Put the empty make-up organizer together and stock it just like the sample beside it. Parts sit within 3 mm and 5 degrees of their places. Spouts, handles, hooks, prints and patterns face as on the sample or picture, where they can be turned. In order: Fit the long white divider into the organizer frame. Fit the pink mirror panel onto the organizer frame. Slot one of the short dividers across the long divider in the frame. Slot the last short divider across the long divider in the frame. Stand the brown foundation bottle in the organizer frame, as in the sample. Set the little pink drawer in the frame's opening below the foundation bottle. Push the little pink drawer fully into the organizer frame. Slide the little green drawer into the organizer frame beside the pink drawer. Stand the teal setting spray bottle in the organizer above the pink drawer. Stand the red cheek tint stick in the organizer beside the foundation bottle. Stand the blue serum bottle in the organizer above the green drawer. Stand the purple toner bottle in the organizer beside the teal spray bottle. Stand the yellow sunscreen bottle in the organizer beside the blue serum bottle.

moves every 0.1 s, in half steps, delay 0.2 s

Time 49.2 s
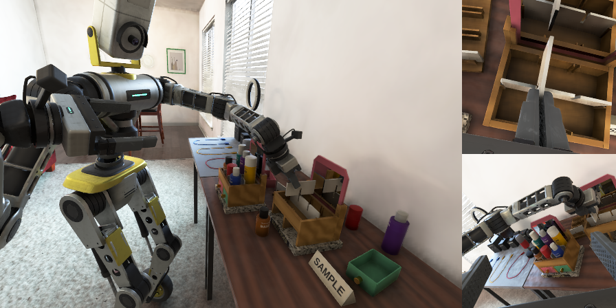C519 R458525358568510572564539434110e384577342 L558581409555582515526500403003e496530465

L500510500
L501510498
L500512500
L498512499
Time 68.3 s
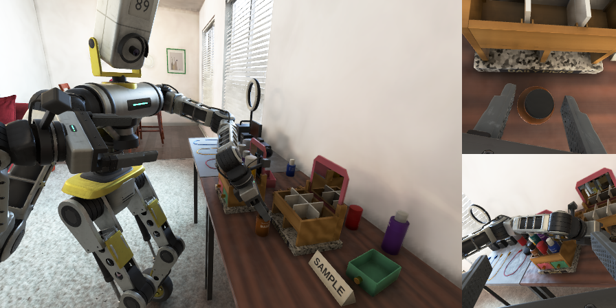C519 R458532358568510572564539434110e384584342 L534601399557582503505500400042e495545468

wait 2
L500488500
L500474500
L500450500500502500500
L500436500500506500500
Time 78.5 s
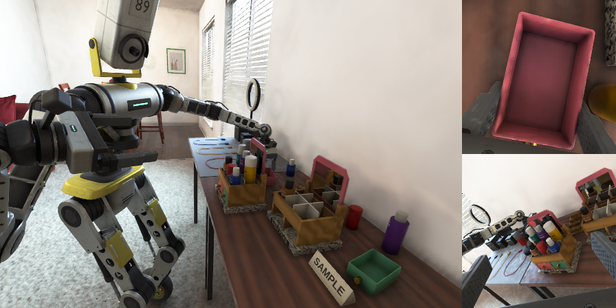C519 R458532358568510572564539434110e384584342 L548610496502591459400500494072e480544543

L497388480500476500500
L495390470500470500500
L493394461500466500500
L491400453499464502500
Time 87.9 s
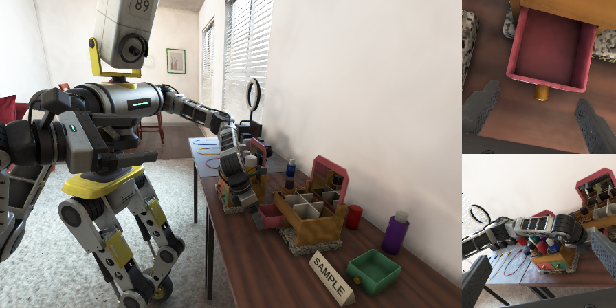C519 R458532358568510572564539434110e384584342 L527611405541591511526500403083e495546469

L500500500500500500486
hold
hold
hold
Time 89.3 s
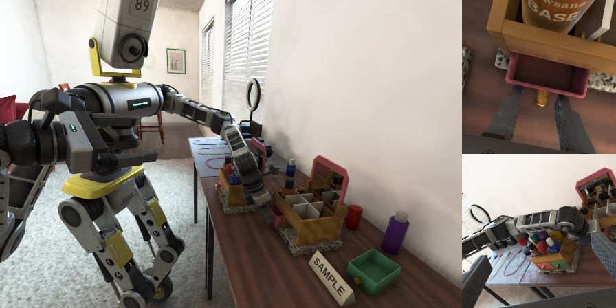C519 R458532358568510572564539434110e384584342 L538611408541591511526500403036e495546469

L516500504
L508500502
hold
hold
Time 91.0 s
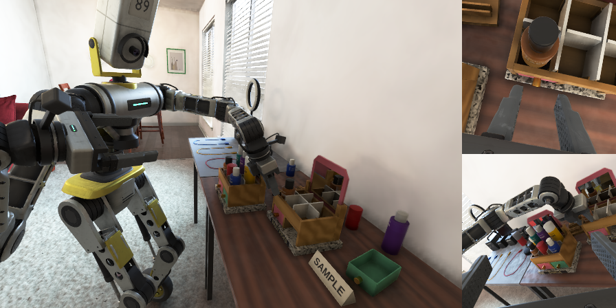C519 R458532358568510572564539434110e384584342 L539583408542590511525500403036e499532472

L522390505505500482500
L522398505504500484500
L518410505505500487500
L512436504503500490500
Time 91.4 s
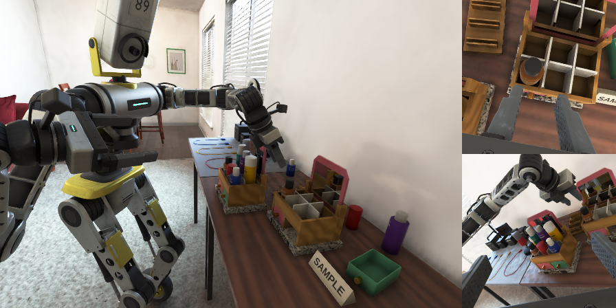C519 R458532358568510572564539434110e384584342 L542559409552584513525500403036e498519472

L508460502501500494500
L504482500
hold
L500500500
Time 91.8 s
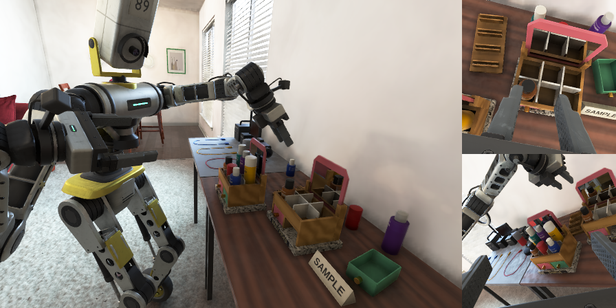C519 R458532358568510572564539434110e384584342 L545545410558580515525500403036e497512471

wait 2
B501500494
B503500485
B504500474
B505500464
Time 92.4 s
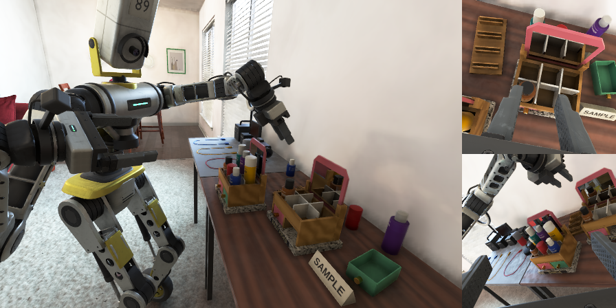C519 R458532358569510572564539434110e384584342 L545544409558580515525500403036e497512470

R498500499 L499500497 B506500454
B508499445
L499500497 B509499437
B510499431
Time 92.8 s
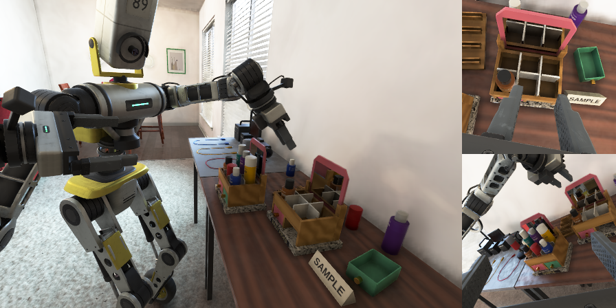C519 R451532352576510564557539427110e376584343 L543544394559580509515500401036e501512460

R498500499 B511500426
B511500422
B512499419
L498500499 B512499419
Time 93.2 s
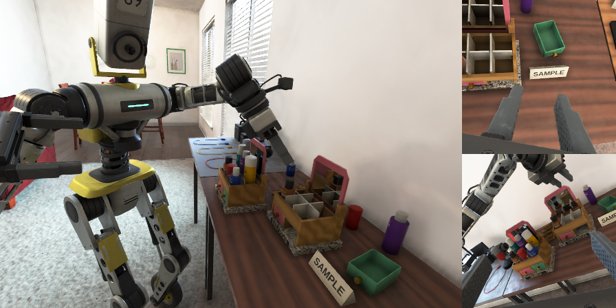C519 R435532342587510548541539417110e360584349 L534544364560580497495500400036e506512437

B511499420
B511499422
B511499426
B510499432
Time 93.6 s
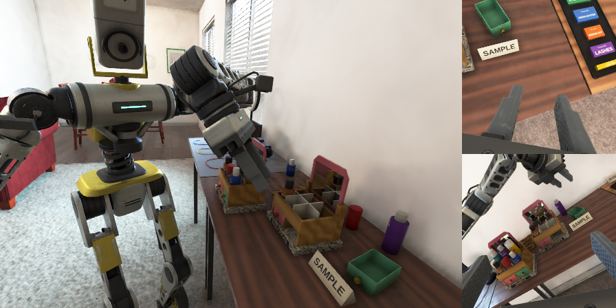C519 R414532334596510526520539410110e343584360 L516544333557580482471500404036e506512410

B508500438
B507500446
B507500454
R503500499 L503500499 B506500464
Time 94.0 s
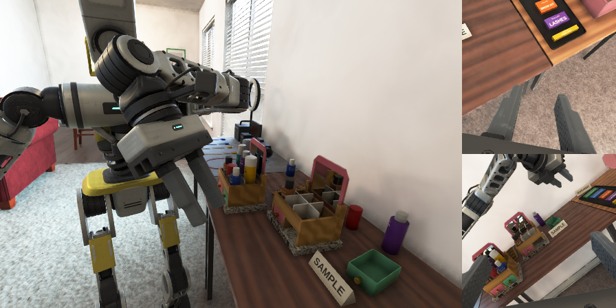C519 R396532332599510505501539408110e331584372 L494544310553580471452500412036e501512387

L503500499 B504500475
L504500502 B502500486
R502500501 L503500504 B501500497
B503500508
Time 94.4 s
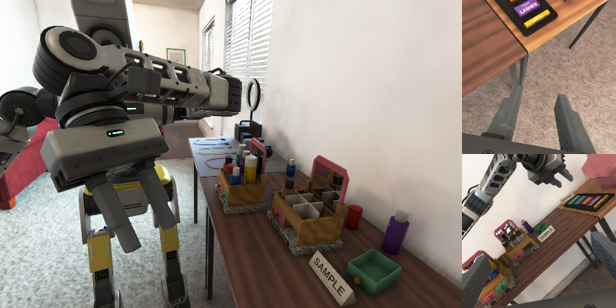C519 R386532333599510494491539408110e326584379 L481544299549580465442500418036e496512376

B507500520
B511500532
R503500499 L503500499 B515500543
L504500500 B519501553
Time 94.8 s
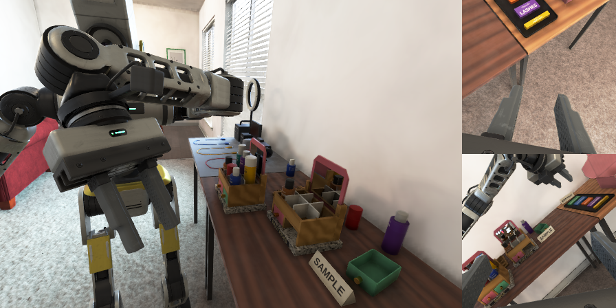C519 R388532331599510496492539408110e327584376 L484544300550580466444500417036e499512376

R503500499 B523501562
B525502569
B526502574
L499500502 B527502577
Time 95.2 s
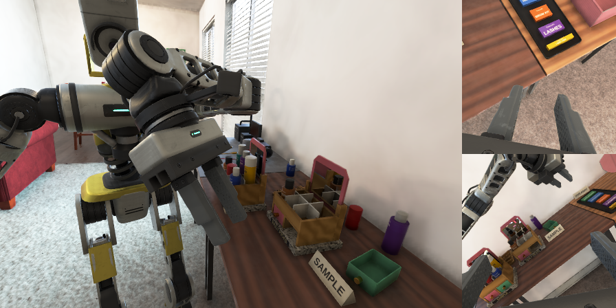C519 R407532322599510511506539408110e340584357 L507544305554580474457500410036e510512383

L501500503 B528502579
B528502578
B527502576
B526502572
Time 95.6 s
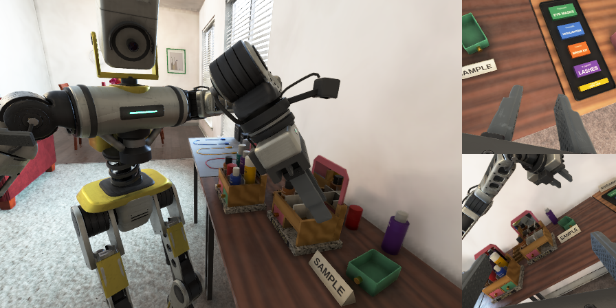C519 R434532314595510530524539411110e365584332 L536544317558580485475500403036e525512396

B524501567
B521501560
L498498499 B518501551
L498498499 B514501540
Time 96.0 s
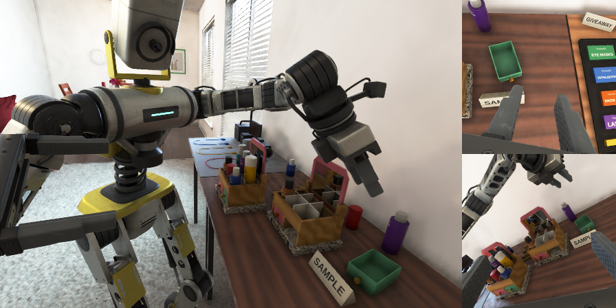C519 R470532311584510553545539420110e394584314 L567544340560580500500499400036e536512411

B510500529
L496500498 B506500517
R496500498 L497500496
hold
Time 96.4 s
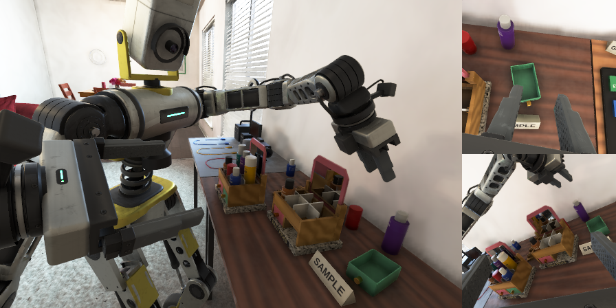C519 R487532314577510563555539426110e412584307 L580544354560580507513499401036e540512421

L498498499
hold
hold
hold
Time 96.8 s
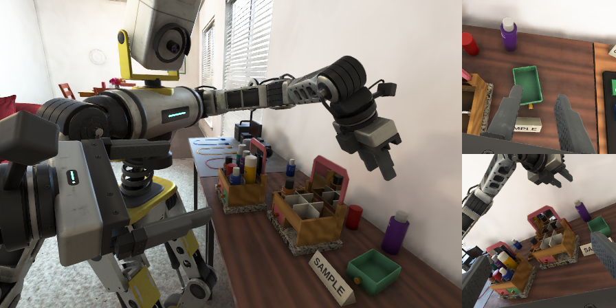C519 R488532314576510564556539427110e413584307 L581544355560580508514500401036e540512421

R509508505497500501500 L506500510500504500500
R522518509494498504500 L515502523501510498500
R545532518488498505500 L528504546501518498500
R563544526485496508493 L541506566499526497500
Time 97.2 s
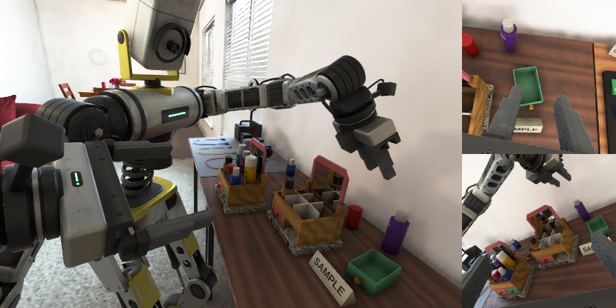C519 R490533314576511564556539426110e413584307 L582544356560580507512500401036e541512422

R578556533481496511500 L549506579499532497500
R583562536478496511487 L555506586500536496500
R586564535478498511500 L554506588500536496500
R586564533478498511487 L554506588500536496500
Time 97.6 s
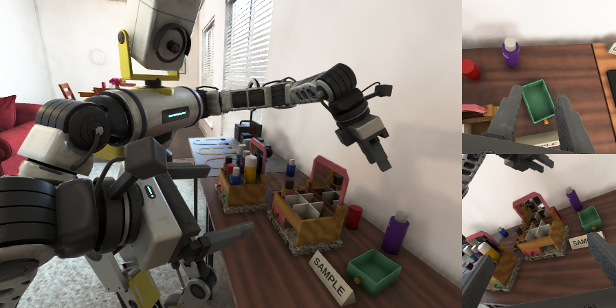C519 R504543320573524564556533424090e416583304 L591545370562578494491500400036e546513441

R586564533478498513500e558490478 L554506588499536497500
R585564532478498513488 L554508588497536496500
R586564535478500513500 L549506581497534496500
R586564533478500513487 L542504571500530496500
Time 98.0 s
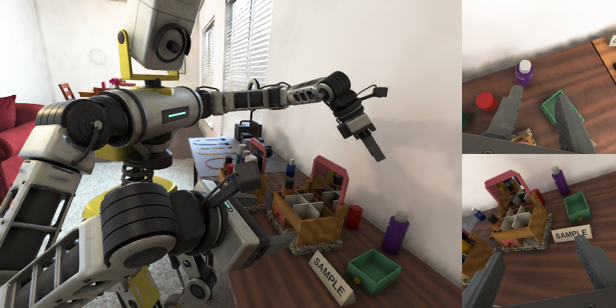C519 R522557328569540561555526421065e426580298 L602546389561576477465500406036e547518466

R585564532478500511500 L532502552499522497500
R585564532479500514487 L519504532501514498500
R586562533479502514500 L509502513
R587562531478502513493e590498535 L503500504500502500500
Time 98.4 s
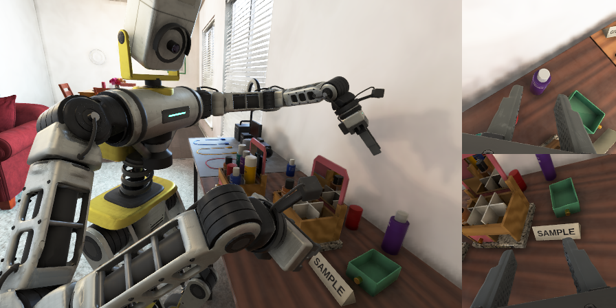C519 R540571335564555553554518418039e442579298 L610547403557574465448500415036e542522482

R586562530478502513500 L500500500
R585562532479502514500
R585562532479502514500
R586562530479502514500
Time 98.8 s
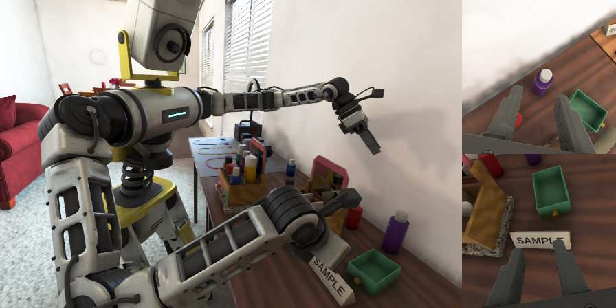C519 R556582341558568545552511415032e461578304 L611547404556574464446500416036e542522483

R580558528479504514500
R572550526483504511500
R553536520487502509500
R532522512491502504500
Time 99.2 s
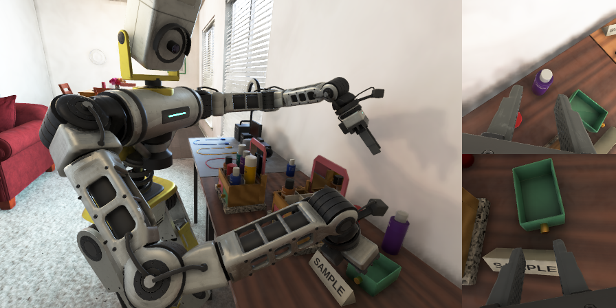C519 R575597348550581531550503413032e478573314 L611547404556574464446500416036e542522483

R515510505
hold
hold
hold
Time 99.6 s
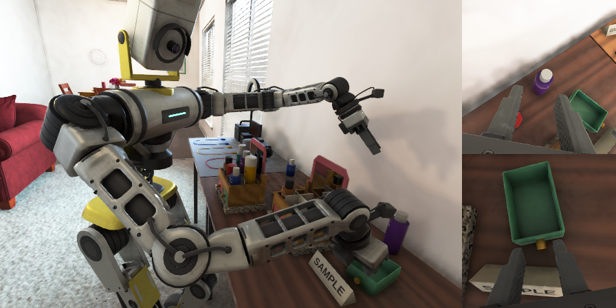C519 R581601350548584526549500413032e486569321 L611547404556574464446500416036e542522483

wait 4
R502508501498500504500
R502518501496500507492
R505532503494500512500
R507546504492500516500
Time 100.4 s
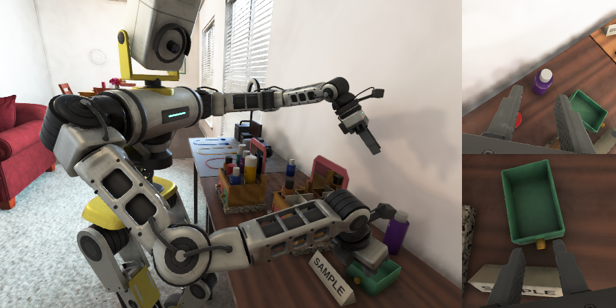C519 R582602350547585526549500413031e486568321 L611547404556574464446500416036e542522483

R508550506493500514500
R506546505495500511500
R507534504
R505526503
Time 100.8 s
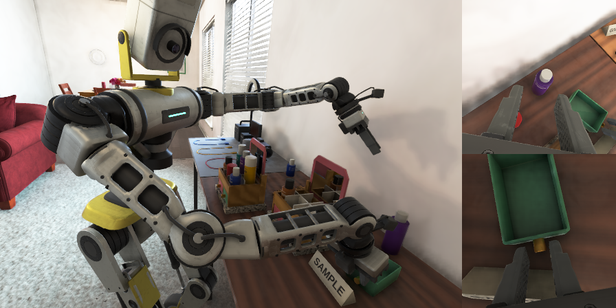C519 R583612351538590522549501413024e491565326 L611547404556574464446500416036e542522483

hold
R500504500
hold
R501500498500500500484
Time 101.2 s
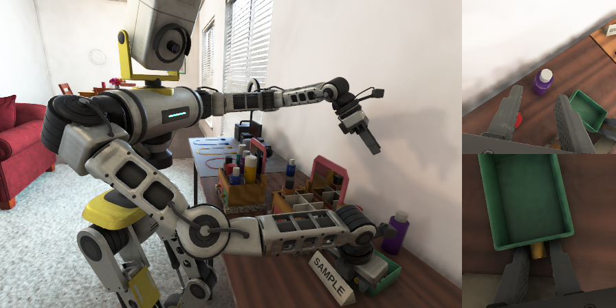C519 R584616352537591521549501413024e492564330 L611547404556574464446500416036e542522483

hold
hold
hold
hold
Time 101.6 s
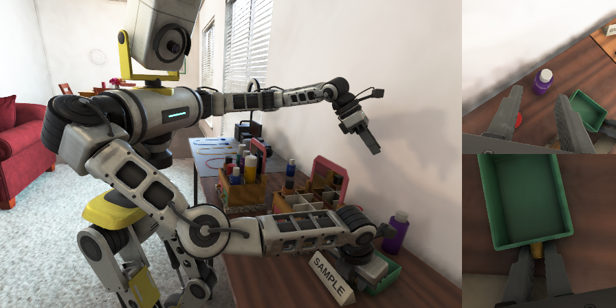C519 R584616352537591521549500413013e492564330 L611547404556574464446500416036e542522483

R500500500500500500494
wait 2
R500488500
R500476500
R500462500
R500454500
R502440501e505488494
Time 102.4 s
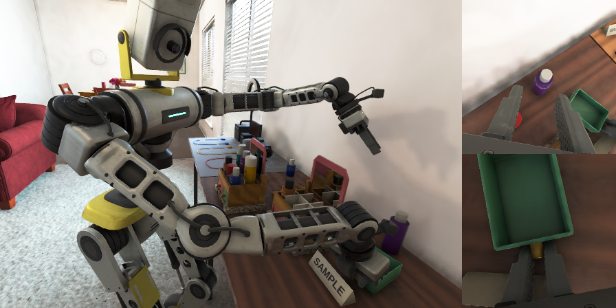C519 R584613352536591521549500413013e493564329 L611547404556574464446500416036e542522483

R499430502
R489416503
R476406508500502500500
R452414518499504502500
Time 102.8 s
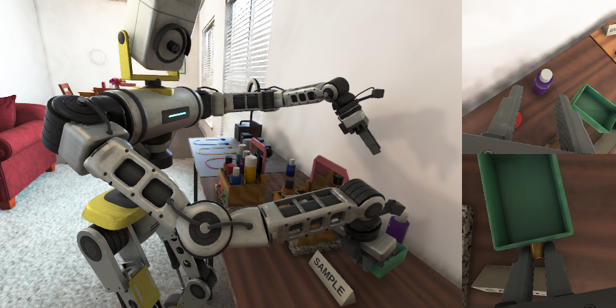C519 R584600352536591521549500413013e493561327 L611547404556574464446500416036e542522483

R431430530499506502500
R414452537501506503500e475528483
R406466539501506503500
R402480542499506502500e472518472
